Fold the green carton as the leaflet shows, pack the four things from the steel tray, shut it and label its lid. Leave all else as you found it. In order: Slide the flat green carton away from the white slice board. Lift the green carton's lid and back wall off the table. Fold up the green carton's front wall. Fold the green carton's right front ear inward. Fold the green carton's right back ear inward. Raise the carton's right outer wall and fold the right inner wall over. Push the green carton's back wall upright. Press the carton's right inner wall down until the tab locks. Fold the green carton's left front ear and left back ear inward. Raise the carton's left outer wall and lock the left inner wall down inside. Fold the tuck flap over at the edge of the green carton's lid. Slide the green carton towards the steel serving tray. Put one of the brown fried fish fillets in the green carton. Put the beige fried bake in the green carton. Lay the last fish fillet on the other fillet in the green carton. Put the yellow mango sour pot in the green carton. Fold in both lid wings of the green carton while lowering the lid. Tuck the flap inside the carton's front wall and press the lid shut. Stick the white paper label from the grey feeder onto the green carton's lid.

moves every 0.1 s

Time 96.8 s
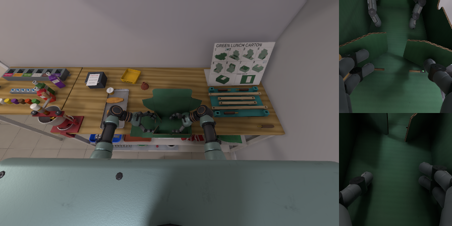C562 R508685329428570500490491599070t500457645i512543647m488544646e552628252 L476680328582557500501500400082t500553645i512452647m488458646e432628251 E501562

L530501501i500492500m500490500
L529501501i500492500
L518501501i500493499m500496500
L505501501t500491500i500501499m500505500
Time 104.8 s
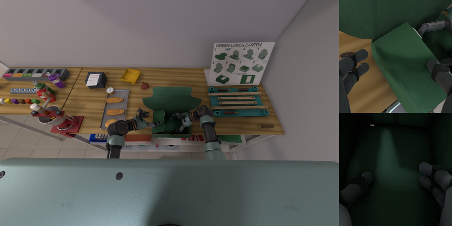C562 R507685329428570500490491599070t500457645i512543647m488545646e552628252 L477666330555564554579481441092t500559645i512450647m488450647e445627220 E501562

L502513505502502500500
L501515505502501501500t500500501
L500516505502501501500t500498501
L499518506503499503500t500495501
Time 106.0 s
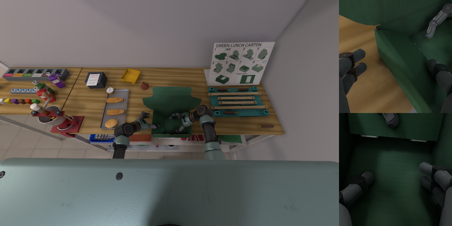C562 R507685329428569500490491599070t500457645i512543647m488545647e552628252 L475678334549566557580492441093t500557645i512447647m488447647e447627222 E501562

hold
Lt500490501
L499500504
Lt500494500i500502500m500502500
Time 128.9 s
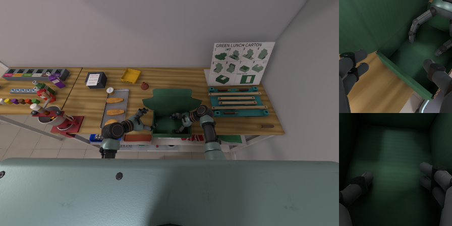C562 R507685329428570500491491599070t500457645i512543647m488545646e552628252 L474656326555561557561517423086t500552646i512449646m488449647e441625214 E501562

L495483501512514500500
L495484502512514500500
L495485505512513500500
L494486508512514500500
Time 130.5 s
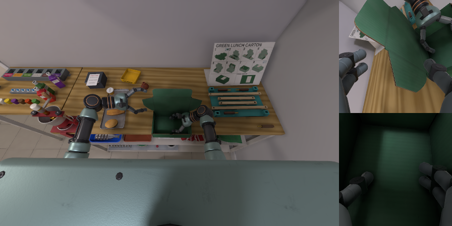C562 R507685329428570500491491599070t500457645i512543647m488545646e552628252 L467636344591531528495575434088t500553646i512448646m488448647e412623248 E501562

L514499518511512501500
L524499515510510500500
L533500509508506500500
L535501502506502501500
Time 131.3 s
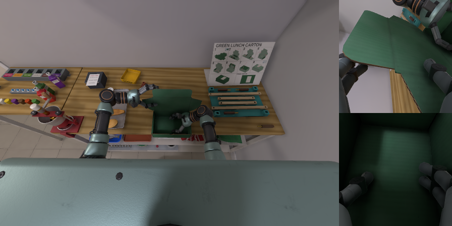C562 R507685329428570500491491599070t500457645i512543647m488545646e552628252 L482636348595523523486593465088t500553646i512448646m488448647e427626256 E501562

L500501495519502499500
L500502494519503499500
L500504493519503500500
L500506494520504500500
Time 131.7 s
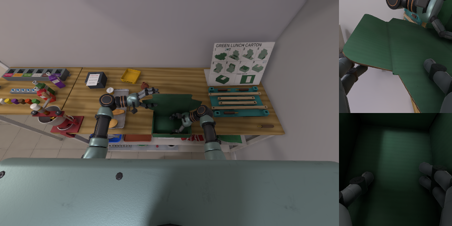C562 R507685329428570500491491599070t500457645i512543647m488545647e552628252 L482636345596516524486599491088t500552646i512447646m488448647e427627253 E501562

L500509495521504500500
L500513495521504500500i500502501
L500521495520504500500
L501528496519504500500t500507500i500504501
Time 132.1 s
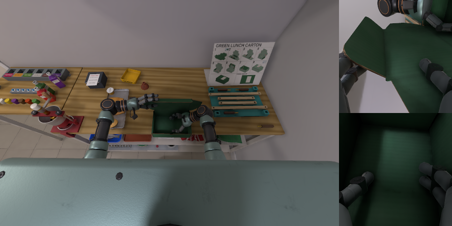C562 R507685329428570500491491599070t500458645i512543647m488545647e552628252 L482640342597511522485597518082t500545646i512444647m488448647e427627251 E501562

L501535498513503500500t500510500
L500534500507502500500t500508500i500504501
L500524501t500501500i500506501m500504500
L500511502t500495500i500509502m500512501
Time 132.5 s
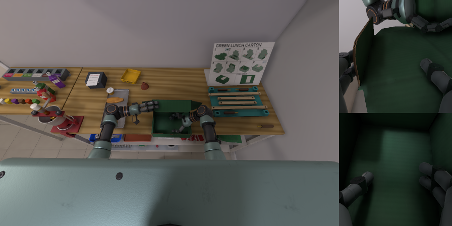C562 R507685329428570500491491599070t500458645i512543647m488545647e552628252 L482651340598507520487595530091t500547646i512440646m488439645e429627253 E501562

L500492503499499502500t500489499i500514501m500521501
L500476503497499502500t500484498i500519501m500526501
L498468502493498500500t500483498i500517501m500524501
L494469500489497500500t500491499i500511500m500514500
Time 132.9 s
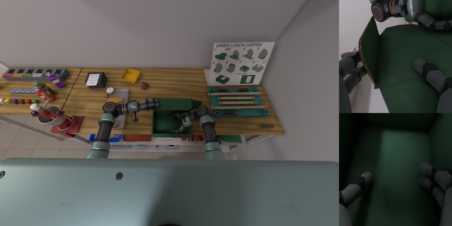C562 R507685329428569500491491599070t500457645i512543647m488545646e552628252 L482643340597509521486596526060t500533644i512453648m488459647e427627250 E501562

L486476499486497499500t500520501i500495499m500489500
L478483499486497499500i500491498
L471489497487497499500i500491499
L469493496490497500500
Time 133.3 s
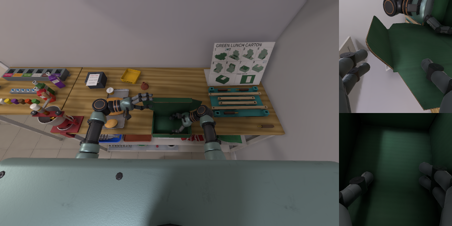C562 R507685329428570500491491599070t500457645i512543647m488545646e552628252 L473635339596513523486599506084t500551646i512449646m488450647e417625246 E501562

L480497497494499500500i500499500
hold
hold
hold
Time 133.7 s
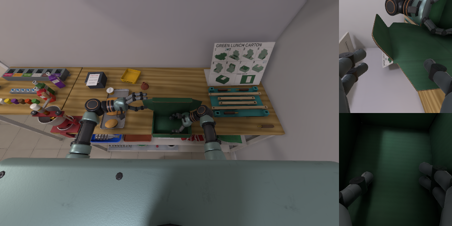C562 R507685329428570500491491599070t500457645i512543647m488545646e552628252 L468634338596514524486599501087t500553646i512448646m488449647e412623245 E501562

L500500501
hold
R501502495t500505501i500492500m500491500 L499501498496498500500t500490500i500509500m500508500
R502481493t500515499i500485499m500483499 L499503493489495500500t500487500i500512500m500512500
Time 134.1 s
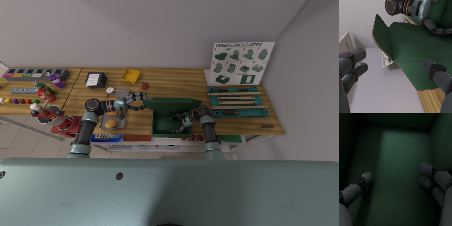C562 R508685328429570500490491599068t500458645i512542647m488545647e552628251 L468634338596514524486599498085t500551646i512449646m488450647e412623244 E501562

R505461490t500524496i500478497m500475497 L498503489484494501500t500488500i500512500m500512500
R509449488t500527493i500477495m500475495 L498502485483494501500i500512500m500512500
R519453485501501499500t500522494i500481496m500481496 L498502485483493500500t500497500i500510500m500510500
R529458488502504497500t500488503i500508502m500509502 L498504487482492500500t500497500i500505500m500505500
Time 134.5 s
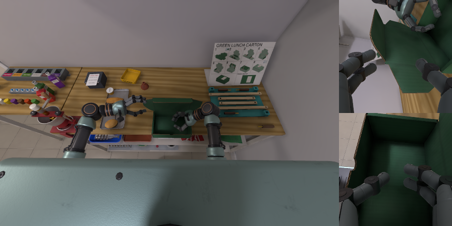C562 R512668323430571501491490599015t500486640i512518643m488517643e553629243 L467636333593521529487595473059t500540646i512464646m488464647e408621236 E501562

R537469489503506495500i500514504 L498504490483493500500t500496500i500504500m500504500
R526484493502505496500t500481505 L499503495489496500500t500495500
R510495497 Lt500495500
Li500503500m500503500
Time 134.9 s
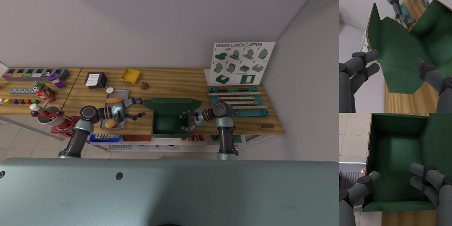C562 R521659321434574508497487599046t500468645i512531647m488531646e560629238 L466637330591526531489590457051t500535646i512467647m488468647e405620233 E501562

Lt500499500i500501500m500501500
R500500499 Lt500499500
L501499498
R505499496501501499500 L501499498498499500500
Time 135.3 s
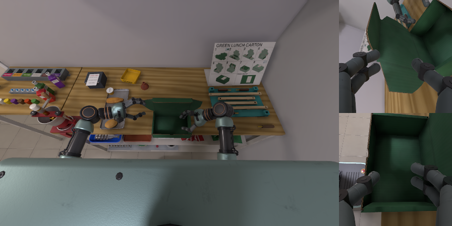C562 R522659321434574508497487599047t500467645i512531647m488532646e560629238 L466637330591526531489590457048t500533646i512469647m488469647e406620233 E501562

R518498487503505496500 L500501495493496500500
R531498478505508493500 L499503492488494500500
R536497473507509493500 L498503490486493501500
R535499473508510493500 L499503491486492501500
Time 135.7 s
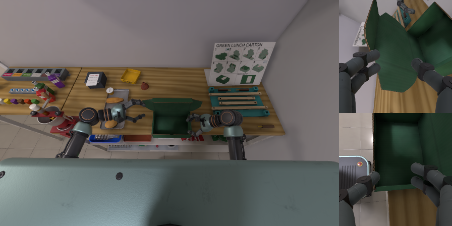C562 R532659314441579519505481598047t500467645i512531647m488532646e571628225 L466638328589531533493582444047t500533646i512469647m488469647e404618229 E501562

R533506472509511492500 L499505493485491500500
R532511473510511491500 L498506495484491499500
R531511476511511491500 L497507495483491499500
R527508481511509493500 L498507495483491499500
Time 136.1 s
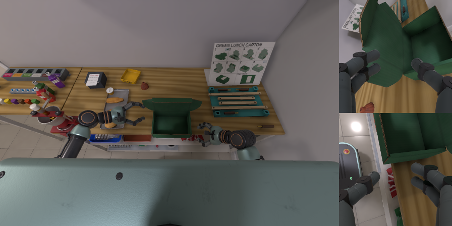C562 R546662304455581538517466592047t500467645i512531647m488532646e587616204 L464641326585538537502567426047t500533646i512469647m488469647e402617226 E501562

R516504489507505496500 L499507495484490500500
L499508496484490500500
L499508498484489499500
L499508498484489499500
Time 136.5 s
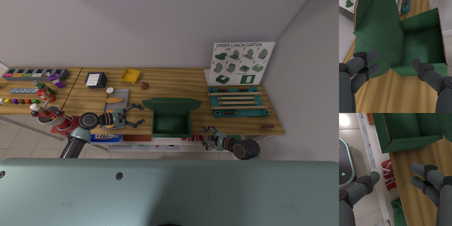C562 R550663302460580545520460589047t500467645i512531647m488532646e592611198 L464645325580547539514548413047t500533646i512469647m488469647e402617224 E501562

L499508498485489499500
L500508497485489499500
L500507498485488499500
L501507498485488499500
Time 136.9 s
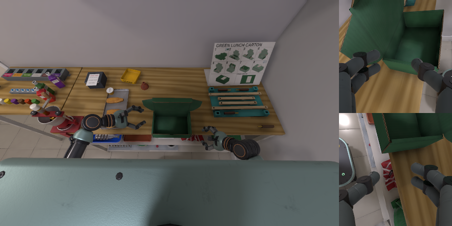C562 R550663302460580545520460589047t500467645i512531647m488532646e592611198 L463648324574554540530527409047t500533646i512469647m488469647e405618222 E501562

L501508499486488499500
L501508499486488499500
L501507498486487499500
L502507498486487499500
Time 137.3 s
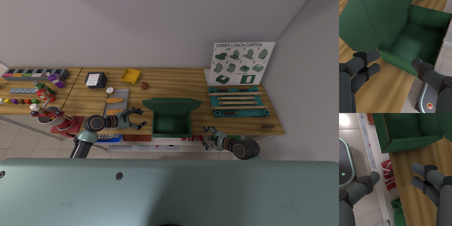C562 R550663302460580545520460589047t500467645i512531647m488532646e592611198 L464652324568561541547508412047t500533646i512469647m488469647e410620221 E501562

L503507498486486499500
L504507499487486499500
L504507498488486499500
L504507498488486499500
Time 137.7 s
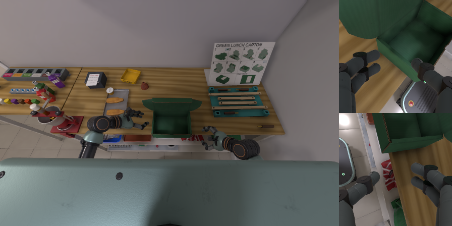C562 R550663302460580545520460589047t500467645i512531647m488532646e592611198 L465655323560568542564491424047t500533646i512469647m488469647e419623220 E501562

L505506497488486499500
L506505497488485499500
L506505497488485499500
L506506496488485499500
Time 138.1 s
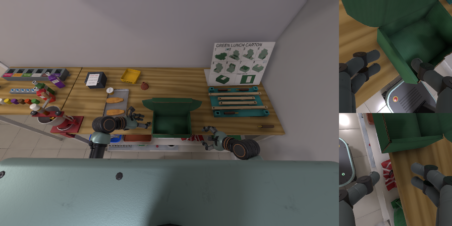C562 R550663302460580545520460589047t500467645i512531647m488532646e592611198 L467658322553574541578477442047t500533646i512469647m488469647e430626219 E501562

L507505496489485500500
L508504495490484500500
L509504494490484500500
L510504493490485499500
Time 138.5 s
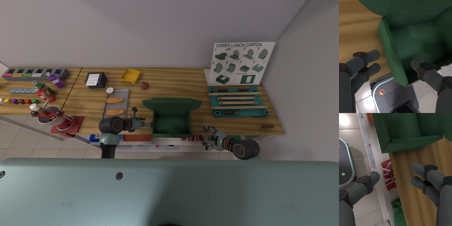C562 R550663302460580545520460589047t500467645i512531647m488532646e592611198 L470661320544580540589469465047t500533646i512469647m488469647e446626218 E501562

L511505493490486496500
L510508496491487495500
L508517502492490495500
L507526508494494496500
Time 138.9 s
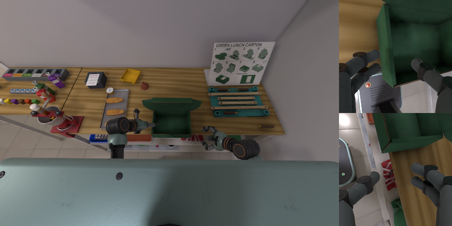C562 R550663302460580545520460589047t500467645i512531647m488532646e592611198 L474665319542583537591461487047t500533646i512469647m488469647e456625219 E501562

L505532512498497498500
L502529512500499500500
L501516507
hold
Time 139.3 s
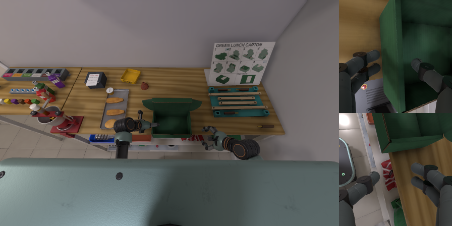C562 R550663302460580545520460589047t500467645i512531647m488532646e592611198 L476676323542583537591459490047t500533646i512469647m488469647e455627222 E501562

hold
hold
L499500499
hold
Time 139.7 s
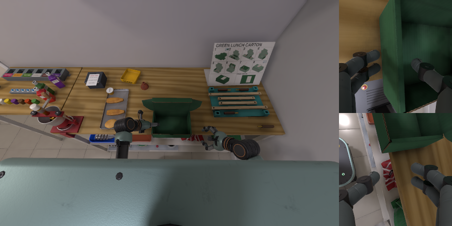C562 R550663302460580545520460589047t500467645i512531647m488532646e592611198 L476676323542583537591459490047t500533646i512469647m488469647e455627223 E501562

R499499499
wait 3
Lt500495500i500505500m500505500
hold
Lt500495500i500505500m500505500
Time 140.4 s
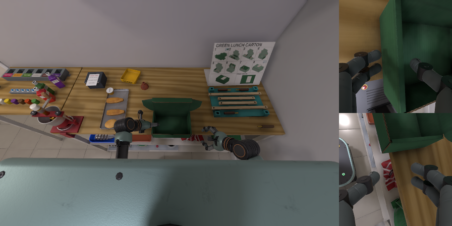C562 R550663302460580545520460589047t500467645i512531647m488532646e592611198 L476676323542583537591459490041t500530646i512472647m488472647e455627222 E501562

L499499500500499500500t500495500i500505500m500506500
Lt500494500i500505500m500505500
Lt500494500i500505500m500505500
Lt500495500i500505500m500506500
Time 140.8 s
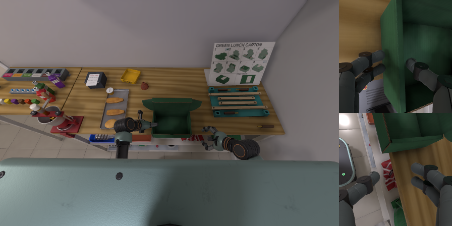C562 R550663302460580545520460589047t500467645i512531647m488532646e592611198 L476676323541583537591459491029t500524646i512477647m488477647e455627222 E501562

Lt500495500i500505500m500505500
Lt500495500i500505500m500506500
Lt500495500i500505500m500506500
Lt500495500i500505500m500506500
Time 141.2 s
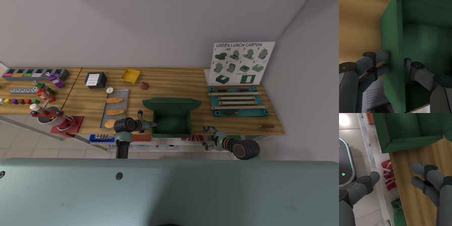C562 R550663302460580545520460589047t500467645i512531647m488532646e592611198 L476676323541583537591459491018t500518646i512483647m488483647e455627222 E501562

Lt500495500i500505500m500506500
Lt500495500i500505500m500506500
Lt500499500i500505500m500501499
Li500505500
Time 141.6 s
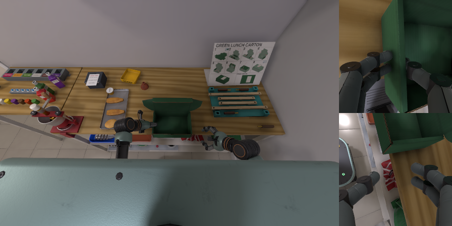C562 R550663302460580545520460589047t500467645i512531647m488532646e592611198 L476676323541583537591459491011t500515646i512488647m488487648e455627222 E501562

Lt500500499i500505500
L500499499t500489495i500506497m500510497
L500498498t500479490i500512494m500517494
Lt500472486i500518491m500521491
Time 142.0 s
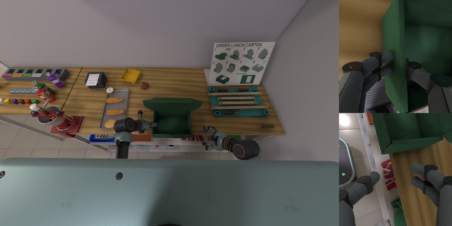C562 R550663301460580545520460589047t500467645i512531647m488532646e592611198 L476676323541583537591459491007t500513645i512490646m488489646e455626222 E501562

Li500517491
Lt500475487
Li500518491
L499497500500500500500t500477487m500521490
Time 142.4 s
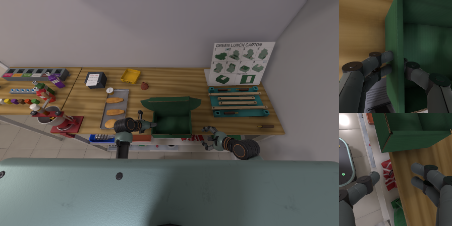C562 R550663302460580545520460589047t500467645i512531647m488532646e592611198 L476676323541583537591459491005t500511645i512490646m488489646e455626222 E501562

L498492500
L491490503
L481493508500499501500
L473496512
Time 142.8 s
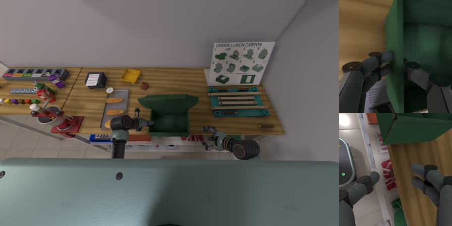C562 R550663302460580545520460589047t500467645i512531647m488532646e591611198 L470673325540584537592461491005t500511645i512490646m488489646e451627224 E501562

L470498514500499501500
L470499514
L470499514501499501500
R500499499 L471499513501499501500
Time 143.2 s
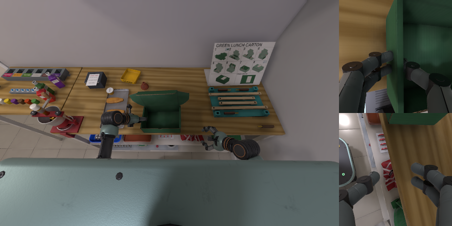C562 R550663301460580545520460589047t500467645i512531647m488532646e592611198 L458673331538584538592462492005t500511645i512490646m488489646e435628229 E501562

L471499514501499502500
L471499513
L471499513500499501500t500478489
L472500513500499501500
